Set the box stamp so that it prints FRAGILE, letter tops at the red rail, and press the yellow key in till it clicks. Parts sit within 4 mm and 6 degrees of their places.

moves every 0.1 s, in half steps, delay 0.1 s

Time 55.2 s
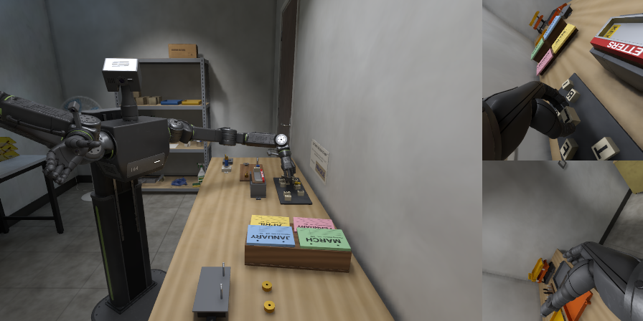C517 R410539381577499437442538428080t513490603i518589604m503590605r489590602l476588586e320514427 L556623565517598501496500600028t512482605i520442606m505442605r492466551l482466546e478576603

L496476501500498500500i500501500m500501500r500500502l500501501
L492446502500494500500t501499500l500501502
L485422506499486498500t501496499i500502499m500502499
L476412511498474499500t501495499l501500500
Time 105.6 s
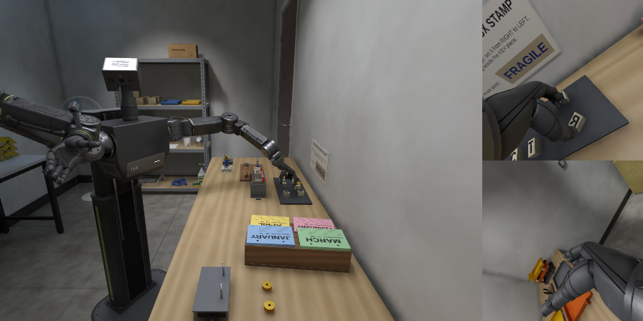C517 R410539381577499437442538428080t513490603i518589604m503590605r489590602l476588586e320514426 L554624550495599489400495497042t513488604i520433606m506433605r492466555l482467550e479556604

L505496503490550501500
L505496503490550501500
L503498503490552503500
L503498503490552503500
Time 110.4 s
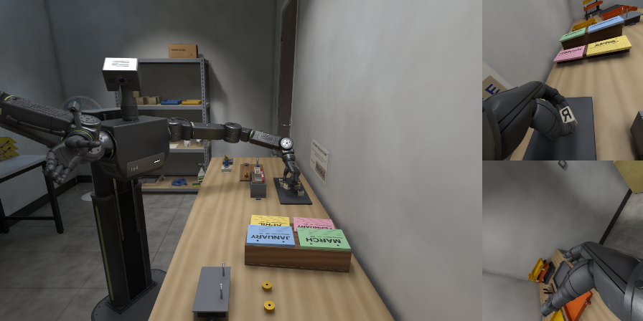C517 R410539381577499437442538428080t513490603i518589604m503590605r489590602l476588586e320514427 L554623550474595484448500585027t513481604i520442605m505441605r492464548l482465544e484567593

L488444503499492498500t501492499
L477420509499484496500t501491499
L463412515496472495500
L450422521496462495500t501492498i499504499m500503499
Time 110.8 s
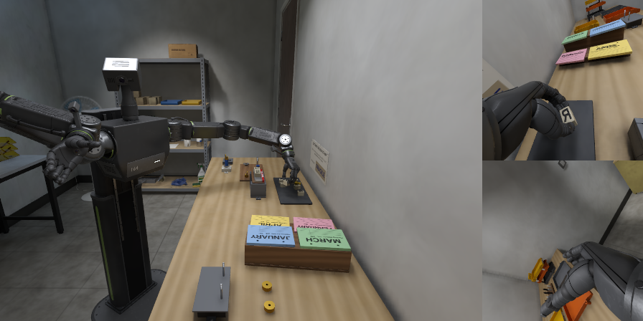C517 R410539381577499437442538428080t513490603i518589604m503590605r489590602l476588586e320514427 L553616550475595483445500583026t512481604i520442605m505442605r491464547l482465543e482564599

L440448522494454495500t501494499
L434470523494452493500t501496499i499503499m500502499r500501501l500500501
L431486522494450493500i499502500m500501500r500501502l501500502
L431494522493450491500r500501503l501501503
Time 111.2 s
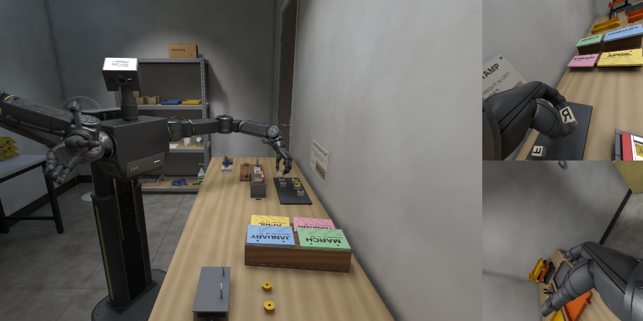C517 R410539381577498437442538428080t513490603i518589604m503590605r489590602l476588586e320514427 L545607554483596477427503569027t512481604i520442605m506442605r491464547l482465543e471559615

L431498520492450494500t501493499i500503500m500502500
L431498520491450492500i500504499
L431496520492450494500m500503499r500500499l500500499
Re498500501 L433496521494450493500t501495499r500500499l500500499e430514545
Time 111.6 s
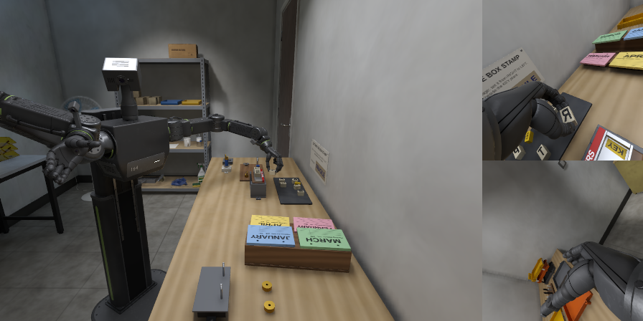C517 R410539381577499437442538428080t513490603i518589604m503590605r489590602l476588586e320514426 L535607557494596471412509546027t513481604i520442606m506441605r491465550l482466546e459560627

L433498521494450493500t501496499m500502499
L435498521493448491500r500500501l500500501
L439500520493452491500
L445500518494456493500t501493499
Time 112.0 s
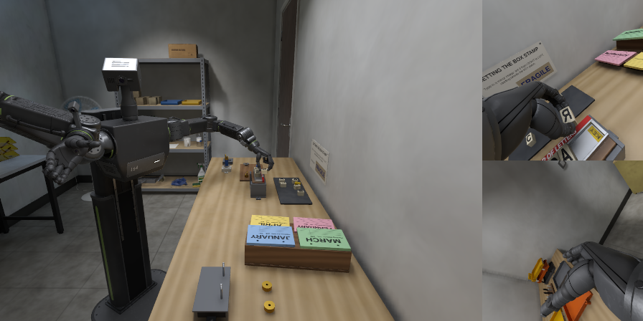C517 R410539381577499437442538428080t513490603i518589604m503590605r489590602l476588586e320514426 L525607560506595469403513520027t513481604i520442605m506442605r491465550l482466545e448562634

L458508514496468495500t501491498i499504499m500503499r500500499l501500500
L473516508497478497500t501490498i499505499l501499499
L485520504r500499498l501499498
L492516502t501492499i500505499
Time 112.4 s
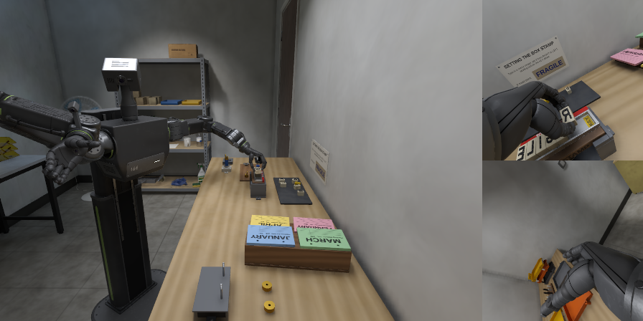C517 R410539381577499437442538428080t513490603i518589604m503590605r489590602l476588586e320514426 L518608562516594469401517500026t513481604i519442605m506442605r491465550l482466545e442563636

L496510501
hold
L498502501
Lt500494499i499504500
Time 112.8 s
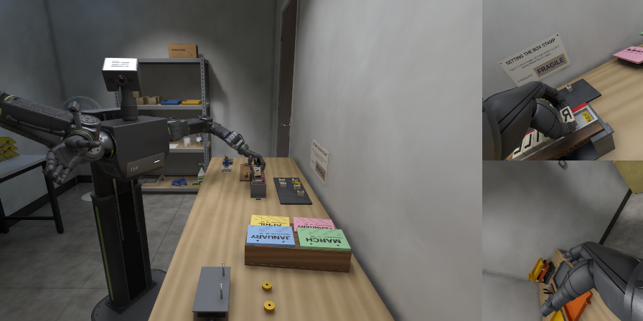C517 R410539381577499437442538428080t513490603i518589604m503590605r489590602l476588586e320514426 L517610563517593469401517498026t513481604i520442605m506442605r492464549l482465544e442563636

Lt500495499m499502500l500500501
Li499503499r500501501
Lt500497500m500501500r500501502l500501502
L499500504i500502499r500501503
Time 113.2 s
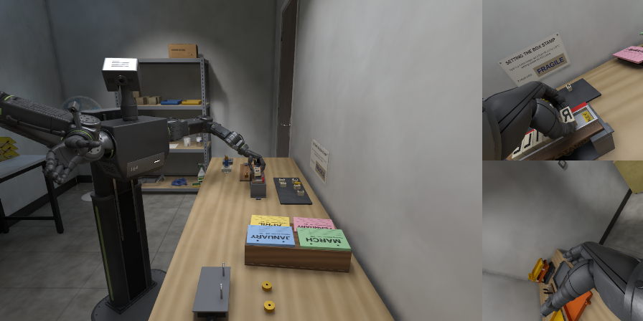C517 R410539381577499437442538428080t513490603i518589604m503590605r489590602l476588586e320514426 L517610563517593469401517498027t513481604i519442606m505442605r492464549l482465544e442563636

L500504508502500499500t500497500l500501502
L501506510
L500510508t500497499r500500502l501500502
L497510505
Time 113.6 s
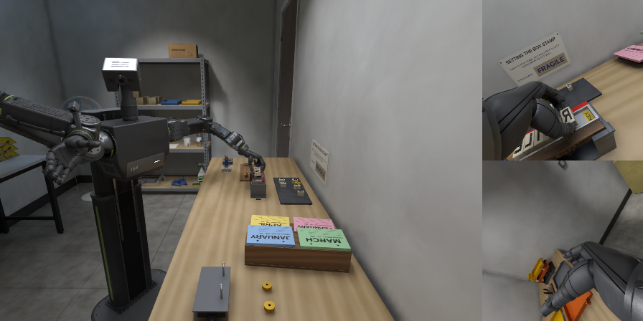C517 R410539381577499437442538428080t513490603i518589604m503590605r489590602l476588586e320514426 L518611563517594469401517498028t513482605i520442605m506442605r492465552l482467547e441563636

L496508501t500498499i500501500
L498508501500500508500t501496500i500502500
L500506500500500515500t501493499i500503499m500502499
L504506501500500523500t501491499i500504499r500500498l500500498
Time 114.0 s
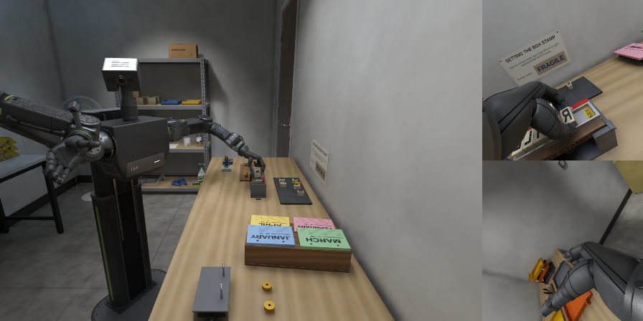C517 R410539381577499437442538428080t513490603i518589604m503590605r489590602l476588586e320514426 L517612564516594469401516498028t513482604i520442605m506441605r492465553l482467548e442563636

L506506500499500527500t501493499
L507506502500502523500t500495499i500503500r500500498
L505504503501502516500
L502500506t500496500
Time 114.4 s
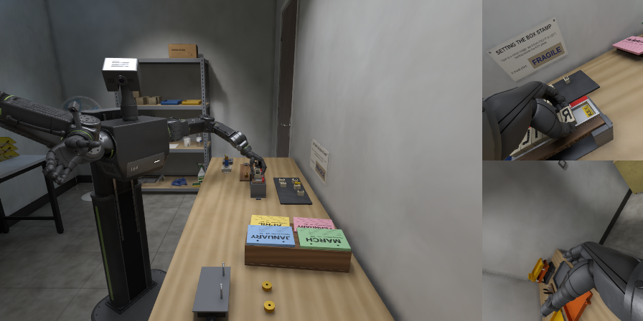C517 R410539381577499437442538428080t513490603i518589604m503590605r489590602l476588586e320514426 L518614564504595469400504498027t513481605i520442605m506441605r492465551l482467546e445562635

L500500506t500497499i499502499m499501500
Lr500500501l500500501
Lt500497499
Lt500496500i500502500m500501500r500500502l500500502
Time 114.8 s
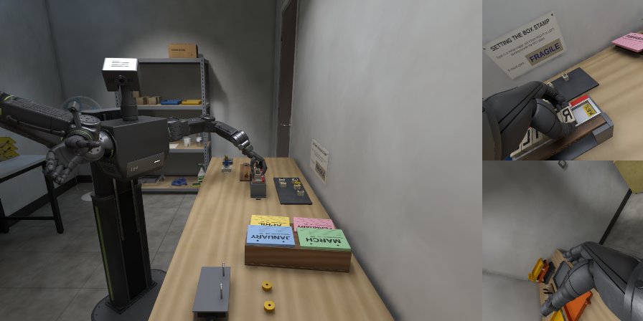C517 R410539381577499437442538428080t513490603i518589604m503590605r489590602l476588586e320514426 L518614564500595469400500499028t513482605i520442605m505441605r492465551l482467546e446562635

Lt500491498i500504499m500503499r500500501l500500501
Lt500489498i500505499m500504499r500500498l500499498
Lt500491498
Lt499494499i499503499m500502499r500500499l501500499
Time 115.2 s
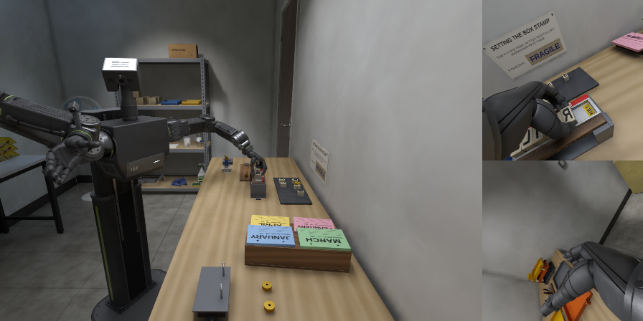C517 R410539381577499437442538428080t513490603i518589604m503590605r489590602l476588586e320514426 L518614565500595470400500499026t514481604i520442605m505442605r492465552l482466547e446562635

Lt500498500i500501500m500501500r500500501l500500501
L498500501t500501500i500499500m500499500
Lt500501500i500499500m500498500r500500501l500500501
L498498499t500502500i500498500m500498500r500500501
L498490501t500502500i500497500m500497500
L498478501t500501500i500499500m500498500
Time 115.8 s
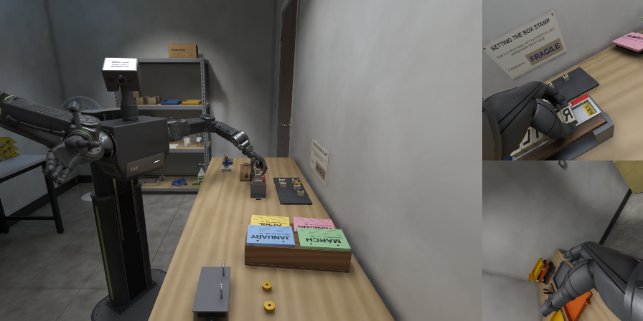C517 R410539381577499437442538428080t513490603i518589604m503590605r489590602l476588586e320514426 L518614565500595470400500499030t514483605i520440605m505440605r492466552l482466547e446562635

L498460501i500499500r500500501l500500501
L502448499501502498500t499499500r500500502l500501502
L513454501503510497500
L528468502509520493500l501501502
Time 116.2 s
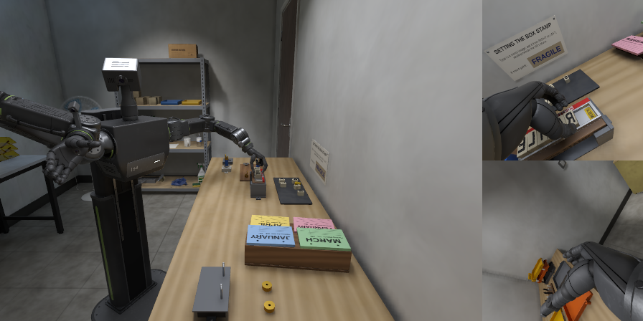C517 R410539381577499437442538428080t513490603i518589604m503590605r489590602l476588586e320514426 L519609565500595470400500499032t514484605i520439605m505438605r492466553l482466548e445562635

L543484504512530490500r500501501
L556492505517538487500
L562496505519542486500
L564496506520546484500
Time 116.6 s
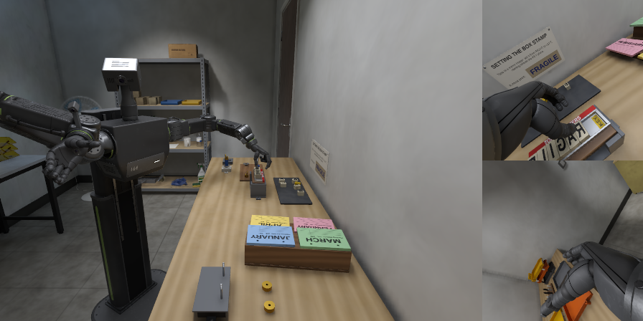C517 R410539381577499437442538428080t513490603i518589604m503590605r489590602l476588586e320514426 L524606565500597475401503513032t513483605i520439605m505438605r492466555l482467550e448561633

L565498508518546484500
L567498508518546484500
L566498506520546484500
L566498506520546484500
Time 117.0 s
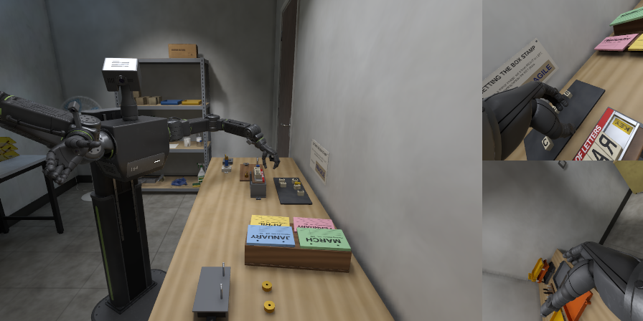C517 R410539381577499437442538428080t513490603i518589604m503590605r489590602l476588586e320514426 L535606567502599485408508537032t513483605i520439605m505438605r492466555l482467550e454560630

L566500506520546484500
L564506506520546484500
L565516508520546484500
L565528508520546484500
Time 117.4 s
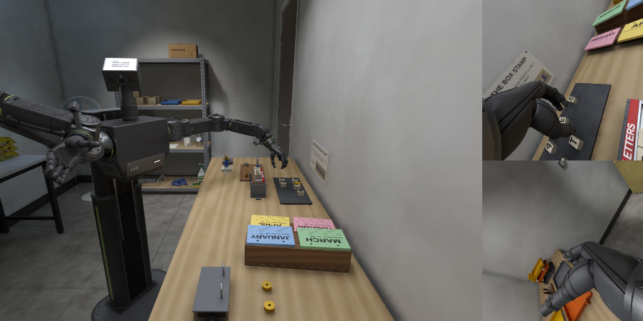C517 R410539381577499437442538428080t513490603i518589604m503590605r489590602l476588586e320514427 L546606568508600495421509560032t513483605i520439605m505438605r492466555l482467550e462559624

L565536508520546484500
L564542506520548482500e554504443
L564544506520548482500
L564546506520546484500
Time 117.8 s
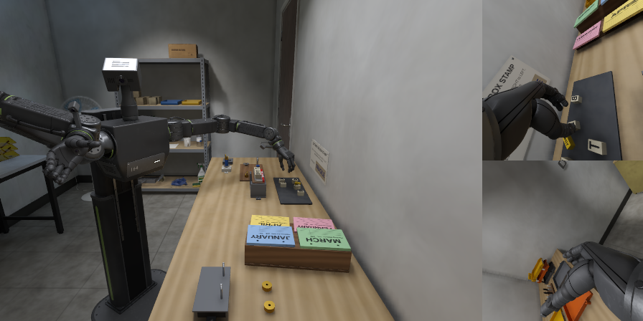C517 R410539381577499437442538428080t513490603i518589604m503590605r489590602l476588586e320514427 L556611570515599502439507579032t513483605i520439605m505438605r492466555l482467550e470560617

L560546508520544484500
L554546507518540484500
L539544505513530488500
L526540503508520491500
